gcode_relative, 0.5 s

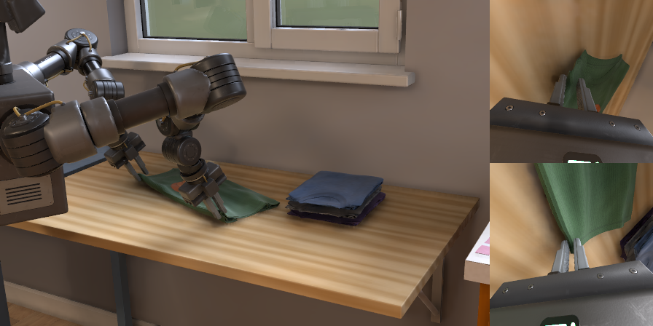R 521 -93 31, 46 8 -88, 87 15 47, 10. L 451 320 31, 46 8 -88, 87 15 47, 20. Base. Camera -130 -1582 662, 42 86 -30, 89 -45 -4

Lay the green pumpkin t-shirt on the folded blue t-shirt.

T1 G91 G1 X-3.2 Y-0.3 Z4.4 A-0.5 B2.9 C0.0 S42.2
T2 G91 G1 X-3.3 Y-1.3 Z4.3 A-0.7 B2.9 C0.0 S42.6
